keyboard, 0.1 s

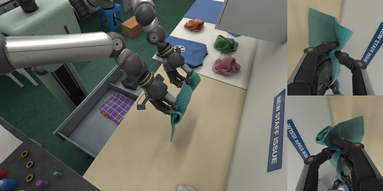R 89 507 304, 63 73 -28, -60 68 41, 3, tips 0 -6 143, 23 0 143, 0 14 148, -23 5 146. L 161 509 434, 56 74 -39, 67 -67 -31, 2, tips 0 6 142, 23 -4 144, 0 -14 147, -23 -7 145. Base. Camera 1592, -4 81 59, 100 4 0

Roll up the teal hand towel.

R> x3 L> x2
